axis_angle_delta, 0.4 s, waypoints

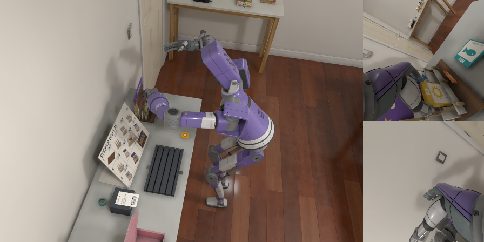R 458 -152 531, 58 81 6, 79 -54 -29, 96, tips 15 -12 123, 21 106 124, 4 106 125, -13 107 122. L 614 -75 129, 42 1 -91, -2 100 0, 45, tips 15 -5 124, 16 -85 126, 7 -45 63, -10 -43 55. Base. Camera 206 1378 1675, 7 -65 -76, -99 -16 5

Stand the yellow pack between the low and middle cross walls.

right position: 0.0 0.0 0.0
left position: -0.3 0.0 -0.8; rotation: 0.64 0.49 -0.60 0.9; gripper: 3.0; thumb: 0.0 -1.3 0.0; index: 0.1 1.2 -0.1; middle: 0.0 0.0 0.0; ring: 0.0 0.0 0.0
base: 0.0 0.0 0.0
